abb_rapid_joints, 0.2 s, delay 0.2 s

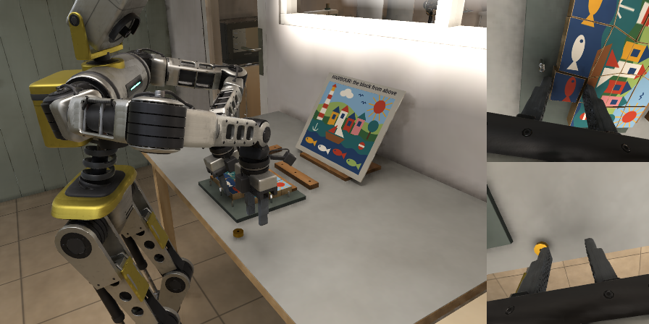R joints 101 41 -117 107 -88 69 30, 419 -171 87, 0 0 -100, 56 -83 0, 45. L joints 78 20 -102 116 62 -89 -137, 343 49 42, 18 12 -98, 82 53 22, 43. Torso joints 430. Base. Camera 468 -977 601, -8 90 -42, 100 7 -5
T_ROB_R: MoveAbsJ [100.8,40.9,-117.0,107.5,-88.0,68.6,30.2], vmax, fine, tool0;
T_ROB_R: g_MoveTo 45.4;
T_ROB_L: MoveAbsJ [77.5,20.4,-102.3,116.2,62.5,-89.0,-137.4], vmax, fine, tool0;
T_ROB_L: g_MoveTo 42.8;
Set_torso [430.5];
Set_base [0.0,0.0,0.0];

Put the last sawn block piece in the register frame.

T_ROB_L: MoveAbsJ [77.6,20.7,-102.2,115.8,62.6,-88.8,-138.1], vmax, fine, tool0;
Set_base [-0.2,0.1,0.0];
